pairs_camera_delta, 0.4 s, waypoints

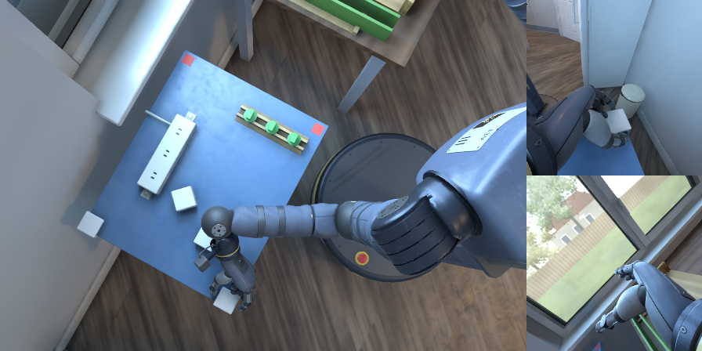R 251 -476 938, -98 18 8, -19 -98 -3, 96, tips 15 -12 123, 21 106 124, 4 106 125, -13 107 122, -28 104 102. L -85 299 1167, -37 71 61, -87 -49 4, 39, tips 15 -10 124, 15 -83 125, 6 -43 73, -10 -41 62, -22 -40 56. Base. Camera 1210, 1 -10 -99

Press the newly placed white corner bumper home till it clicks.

R: position x=+0 y=+0 z=+0 | L: position x=-7 y=-7 z=-17 rotation rx=+1.2 ry=-0.9 rz=+0.1 grip=-1 thumb thumb_x=+0 thumb_y=-1 thumb_z=+0 index index_x=+0 index_y=+0 index_z=+0 middle middle_x=+0 middle_y=+0 middle_z=+1 ring ring_x=+0 ring_y=+0 ring_z=+3 little little_x=+1 little_y=+0 little_z=+2 | base forward=+0 left=+0 turn_left=+0.0
